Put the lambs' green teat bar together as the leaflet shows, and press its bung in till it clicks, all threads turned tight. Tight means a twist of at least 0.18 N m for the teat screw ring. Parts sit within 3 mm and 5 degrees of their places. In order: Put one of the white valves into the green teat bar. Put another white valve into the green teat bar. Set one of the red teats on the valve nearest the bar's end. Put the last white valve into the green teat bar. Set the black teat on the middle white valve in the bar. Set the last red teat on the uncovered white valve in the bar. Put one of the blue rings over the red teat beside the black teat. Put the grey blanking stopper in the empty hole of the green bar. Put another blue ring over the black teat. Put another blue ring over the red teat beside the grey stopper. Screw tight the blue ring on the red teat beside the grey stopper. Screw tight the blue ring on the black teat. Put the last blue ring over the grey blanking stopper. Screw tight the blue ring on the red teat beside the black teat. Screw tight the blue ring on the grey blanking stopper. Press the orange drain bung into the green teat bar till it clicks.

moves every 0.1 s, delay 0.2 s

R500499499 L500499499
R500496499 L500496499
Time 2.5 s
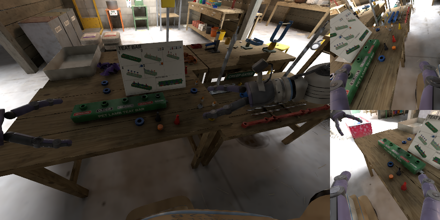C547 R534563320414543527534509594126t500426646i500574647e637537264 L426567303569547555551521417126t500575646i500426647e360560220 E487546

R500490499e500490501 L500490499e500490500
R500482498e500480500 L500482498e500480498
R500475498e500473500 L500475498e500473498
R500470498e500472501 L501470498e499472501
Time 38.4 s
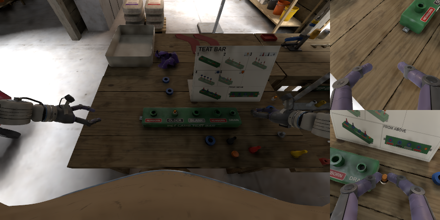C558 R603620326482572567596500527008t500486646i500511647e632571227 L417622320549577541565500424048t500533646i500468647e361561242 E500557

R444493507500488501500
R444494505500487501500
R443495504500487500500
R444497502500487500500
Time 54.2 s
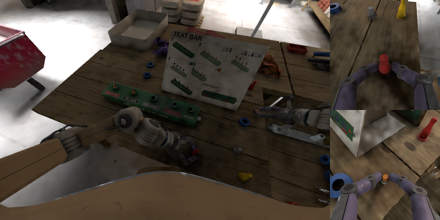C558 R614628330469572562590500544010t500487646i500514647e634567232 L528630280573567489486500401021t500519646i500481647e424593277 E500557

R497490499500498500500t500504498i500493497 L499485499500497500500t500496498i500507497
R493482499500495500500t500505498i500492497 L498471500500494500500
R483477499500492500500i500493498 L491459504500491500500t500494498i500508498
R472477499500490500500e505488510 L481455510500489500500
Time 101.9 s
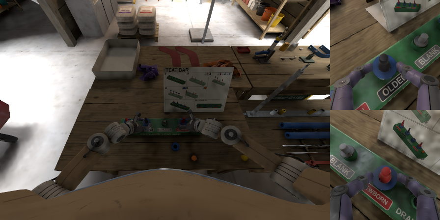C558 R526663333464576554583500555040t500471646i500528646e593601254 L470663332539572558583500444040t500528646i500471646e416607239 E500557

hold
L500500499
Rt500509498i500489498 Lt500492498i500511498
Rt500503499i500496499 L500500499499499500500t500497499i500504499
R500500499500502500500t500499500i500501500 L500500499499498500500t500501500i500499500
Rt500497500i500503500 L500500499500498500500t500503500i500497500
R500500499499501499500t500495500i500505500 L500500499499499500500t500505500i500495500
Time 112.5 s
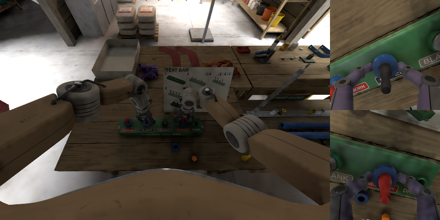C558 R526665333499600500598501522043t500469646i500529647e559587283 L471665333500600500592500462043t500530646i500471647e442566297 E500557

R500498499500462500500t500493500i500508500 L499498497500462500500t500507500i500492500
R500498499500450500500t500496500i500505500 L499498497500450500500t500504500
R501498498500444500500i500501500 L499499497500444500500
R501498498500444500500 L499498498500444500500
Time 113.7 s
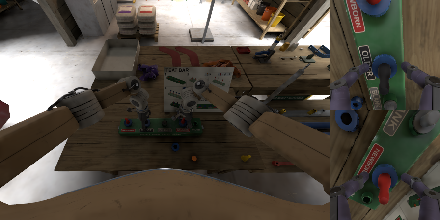C558 R525665333500600499440501580060t500461646i500538647e557576292 L471665333500600500498500600060t500539646i500462646e440572294 E500557

R501498497500443500500 L500497498501443500500
R501498497500444500500 L500498498500444500500e498509495
R501498497500444500500 L499498498500444500500
R500497497500444500500 L499499497500444500500
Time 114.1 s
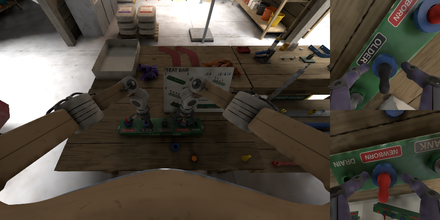C558 R526665333501600500401501513060t500461646i500538647e555573293 L471665333500600500427500568060t500539646i500462646e439574293 E500557

R500497498500444500500 L500498498500444500500
R501498497500444500500 L500498498500444500500
R501498498500444500500 L500498498500444500500
R501498497500443500500 L500498498500443500500
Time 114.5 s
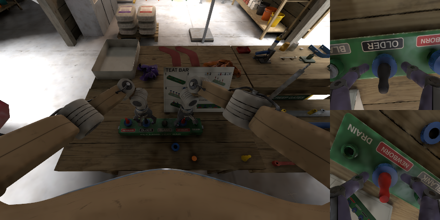C558 R525665333501600500421500439060t500461646i500538647e555571294 L471665332500600500400500496060t500539646i500462646e438579290 E500557

R501497497500443500500 L500498498500443500500
R501497497500443500500 L500498498501444500500
R501498497500444500500 L500498498501444500500
R501498498500443500500 L500498498500443500500
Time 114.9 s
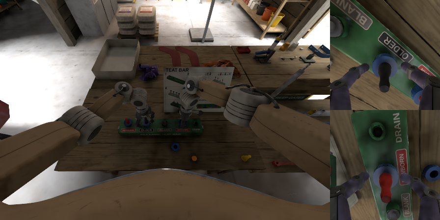C558 R526665333500600500489500401060t500461646i500538647e554569295 L470665332500600499433500426060t500539646i500462646e437583287 E500557

R501498498500443500500 L500499498500442500500
R500498498500443500500 L500499498500443501500
R500497497500444500500 L500498498500444501500
R500497497500443500500 L501498498501444500500
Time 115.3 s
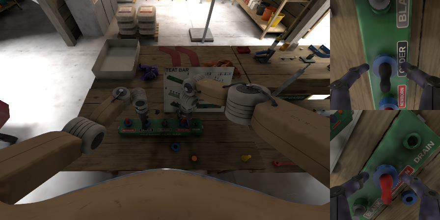C558 R526665333500600500563500423060t500461646i500538647e553567296 L470665332500600499508499400060t500539646i500462646e438588282 E500557

R501498497500443500500 L500498499501443500500
R501498497500443501500 L500498499501444500500
R501498498500444501500 L500498499501445501500
R502498498500446500500 L500499498500447501500
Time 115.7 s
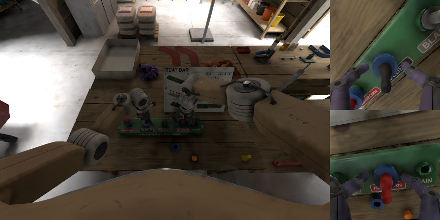C558 R525665333500600500600500491060t500461646i500538647e553564297 L471665332501600499576499435060t500539646i500462646e441593275 E500557

R501498497500465500500 L501499498500466501500
R501498498 L500498499501486500500
hold
hold
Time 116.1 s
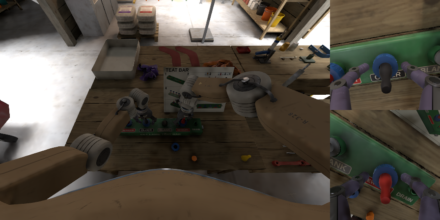C558 R526664333500600500587500550060t500461646i500538647e553561299 L471665332500600499599500490060t500539646i500462646e443596271 E500557

Rt500505500i500495500 L500499498500502500500t500495500i500505500
R501498498500502500500
Rt500505500i500495500 L500498499500502500500t500495500i500505500
Rt500505500i500495500 L500498499t500495500i500505500
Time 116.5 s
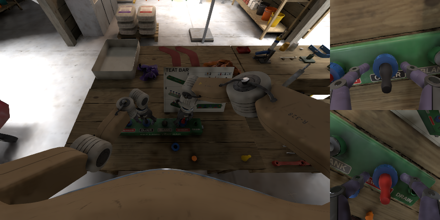C558 R526665333500600500587500549055t500464646i500536647e553561299 L470665332501600500599499489056t500536646i500464647e443596271 E500557

Rt500505500i500495500 Lt500495500i500505500
Rt500505500i500495500 Lt500495500i500505500
Rt500502500i500495500 Lt500501500i500505500
Rt500504499i500494499 Lt500499500i500501500
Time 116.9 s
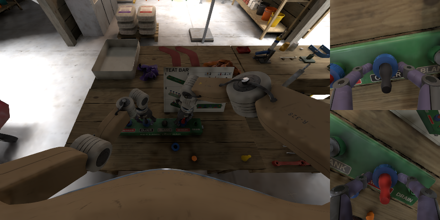C558 R526665333500600500588501548044t500469646i500530647e553561299 L471665332501600500599499488045t500531646i500469647e443596271 E500557

Rt500513496i500481494 Lt500489497i500514496
R500498498501504500500t500522493i500469488 L500499499500504500500t500479494i500526491
R500498498501523500500t500525491i500465485 L500499499500523500500t500474491i500534486e497494509
R500498498500544500500t500525491 L500498499500543501500
R500498498500556500500 L500498499500556500500i500535486
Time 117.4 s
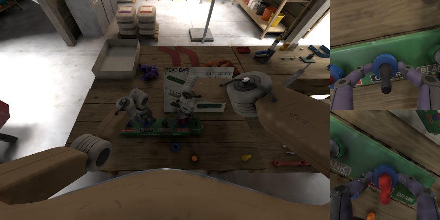C558 R526665333500600500590500544039t500472646i500528646e553561299 L471665332501600500599499483041t500529646i500472646e443596271 E500557

R500498498500558500500 L499498499500559500500
R500498498500558500500i500465486 L499498499500558500500e493487519
R500498498500559500500 L500498499500558500500
R500498498500559500500 L500498499500559499500
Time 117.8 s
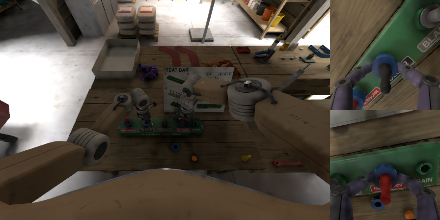C558 R526665333500600500595500470039t500472645i500528646e554564297 L471665332500600500560500420040t500529645i500472646e440593275 E500557

R500498498500558500500 L499498499500558499500
R500498498500558500500 L500498498500558500500
R500498498500558500500 L500498498500558500500
R500498498501558500500 L500498499499558500500
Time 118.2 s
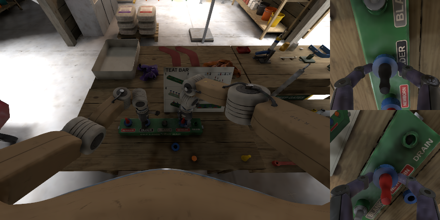C558 R526665333500600500542500409039t500473645i500528646e553567296 L471665332500600501481501402040t500528645i500472646e438588282 E500557

R500498498501558500500 L499498499499558500500
R500498498500559500500 L500498498500558500500
R500498498500559500500 L499498498500558500500
R499498498501558500500 L499498498500558500500
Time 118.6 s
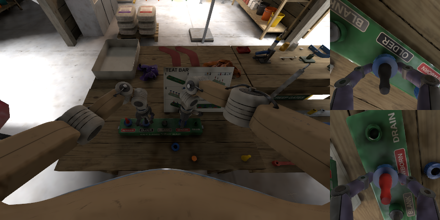C558 R526665333500600500462500408039t500473645i500529646e553569295 L470665333500600500415500447040t500528645i500472646e437582288 E500557

R499498498501559500500 L500498498500559500500
R500498498501559500500 L500498498500559500500
R499498499500559500500 L499498498500559500500
R499498499500558500500 L499498498500558500500
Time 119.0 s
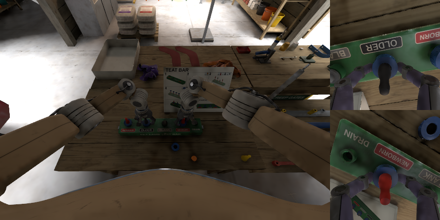C558 R526665333501600499406500465039t500473645i500528646e554571294 L471665332500600500403500526040t500528645i500472646e437578291 E500557

R500498499501558500500 L499498498500558500500
R500498499501557500500 L499498498500557500500
R500498499501559500500 L499498498501559500500
R500498499501558500500 L499498498501558500500
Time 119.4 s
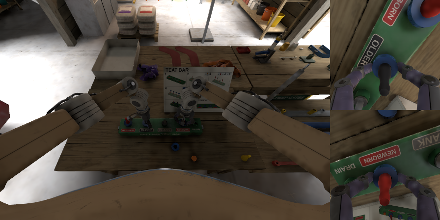C558 R526665333500600499411501545039t500473645i500528646e555573293 L471665332500600500453500588040t500528645i500472646e439575293 E500557

R500498499501558500500 L499498498500558500500
R500498499500559500500 L499498498500559500500
R500498500500559500500 L499498498500558500500
R501498499500558500500 L499498498500558500500
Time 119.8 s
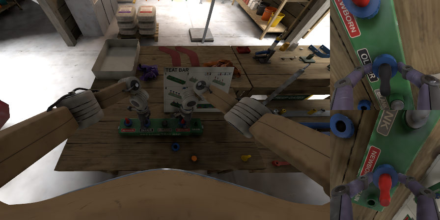C558 R525665333500600499472500596039t500473645i500528646e558577291 L471665332500600500533500594040t500528645i500472646e440572294 E500557

R501498499501559500500e501508494 L499498498501559500500
R501498499500559499500 L499498498501559500500
R501498499500558499500 L499498498500558500500
R501498499500557500500 L499498499500557500500
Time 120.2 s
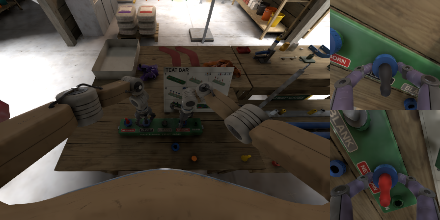C558 R525666333499600500552501586039t500472645i500528646e559581288 L471666332501600500592499540040t500529645i500472646e441570296 E500557

R501498499501554500500 L500498498500554500500
R501498498501536500500 L499498498501536500500
R501498498501516500500 L500498498501516500500
L499498498500503500500
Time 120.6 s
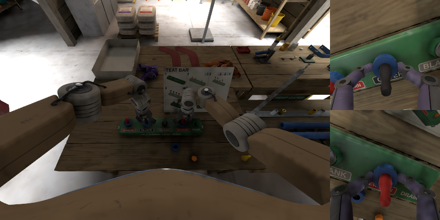C558 R526666333500600500597501526039t500472645i500528646e559586284 L471666332500600500594500465039t500528645i500473646e443567297 E500557

R500498499500501500500
hold
hold
R500498499500500500500t500518494i500473490 L499498498500500500500t500481494i500526491
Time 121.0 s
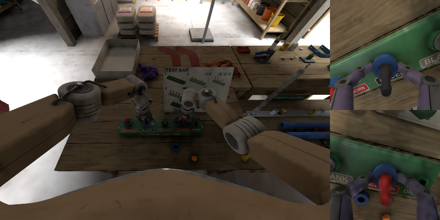C558 R526666333500600500598501521039t500472645i500528646e559588282 L471666333500600500592500461039t500529645i500473646e443566297 E500557

R501498499500499500500t500506499i500490498 L500498498500499500500t500494499i500509498
Rt500499500i500501500 Lt500501500i500499500
R500498499502500501500t500497500i500503500 L500497497501499500500t500503500i500497500
R500496498507499504500t500496500i500505500e510515485 L499494497502492499500t500505500i500496500
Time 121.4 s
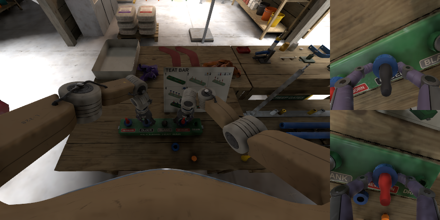C558 R526666333500600500597500523040t500471646i500528646e559588282 L471666333500600500593500462041t500529646i500472646e443567297 E500557

R501492497513498508500t500484500i500518500e519529468 L499488496503482497500t500512500i500488500
R503485495519495512500i500515500e528534456 L498480495507468492500t500510500i500488500
R503479494524491513500t500491500i500510500 L498472495510456487500t500506500i500492500e436513494
R504472492526489512500 L495467493513449480500t500501500e427522480
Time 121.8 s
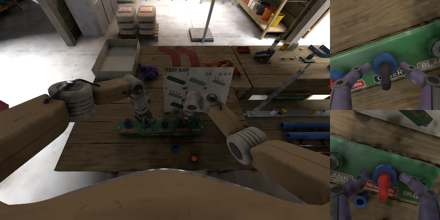C558 R526664333492599511597505525063t500459646i500539647e562594275 L471663332502600503598498478058t500539646i500464646e437566297 E500557

R505468489525488511500 L493465491514447474500
R507466485523488509500 L490467486513448469500
R509467483520488506500 L489471483509450466500
R511472481516489502500 L488479480504453464500
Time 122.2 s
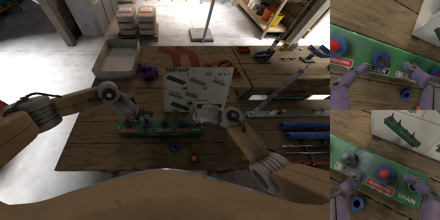C558 R528653331473587541591508541073t500455646i500545647e580603258 L469650330521593530584468543066t500542646i500459646e408574291 E500557

R511479481511490499500 L487487480499455463500
R509487484506493499500 L482491482491457466500
R507492489 L478492486484460469500
R504496493 L475493491480463470500
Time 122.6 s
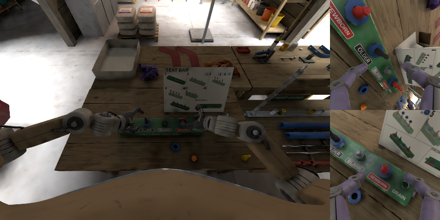C558 R532642325465577553584501554073t500455646i500545647e595602247 L464642324535578551518440578066t500542646i500459646e386581271 E500557

R503498494 L472495495479463471500
R502498496 L470497497478463472500
L472498498478464473500
L474498498478466474500
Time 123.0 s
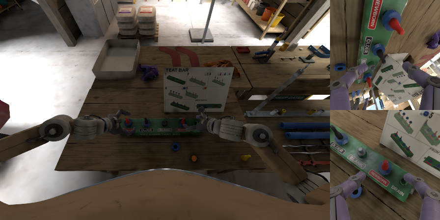C558 R533641322464577553583500556073t500455646i500545647e599601244 L454640321540577550454469583066t500541646i500459646e377579259 E500557

L478498498481470478500
L485499499487479486500
L494499499494491494500
hold
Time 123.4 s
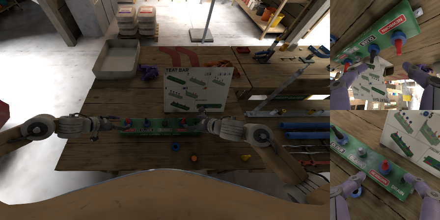C558 R534641322464577553583500556073t500455646i500545647e599601244 L444639321543577547418512556066t500541646i500459646e371574253 E500557

hold
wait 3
L502499498
hold
hold
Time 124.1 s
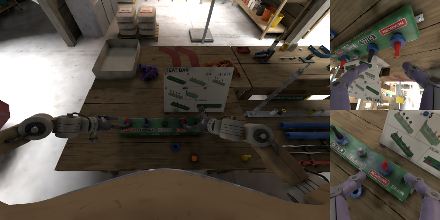C558 R534641322464577553583500556073t500455646i500545647e599601244 L443640321544577547416515553066t500541646i500459646e370574253 E500557

hold
B500503501
B501514501
B501530501
B502544501
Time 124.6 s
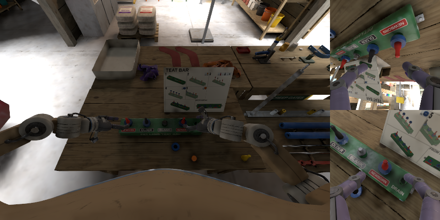C558 R533641322464577553583501556073t500455646i500545647e599601244 L443640320544577547416515553066t500541646i500459646e370574253 E500557

R493498500 B502550502
B502549502
B502542502
B502527502
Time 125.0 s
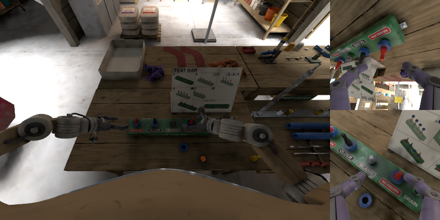C558 R533641322464577553583500556073t500455646i500545647e598601244 L442640320544577547417515553066t500541646i500459646e369573252 E500557

hold
L506497499
hold
hold
